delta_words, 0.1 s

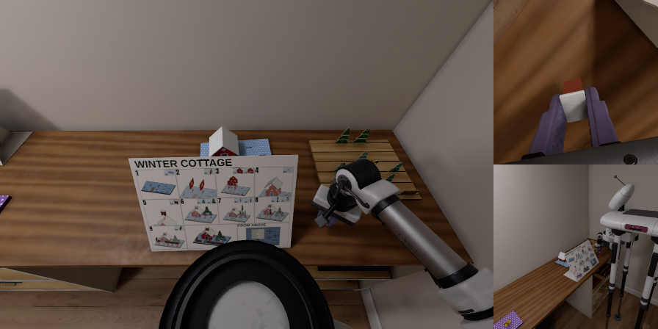R 231 584 241, 0 100 0, -84 0 55, 21. Base. Head 0 53. Camera 662, 0 80 61, 100 0 0

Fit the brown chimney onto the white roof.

R right 1 up 54 away 19 cw 2 close 4 B500500500
